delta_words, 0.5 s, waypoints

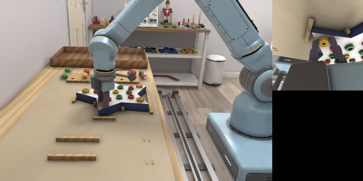R -90 359 747, 0 100 0, -57 0 82, 31. Base. Camera 1181, 1 38 92, 100 -3 0

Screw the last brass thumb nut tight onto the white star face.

R right 6 away 14 ccw 62
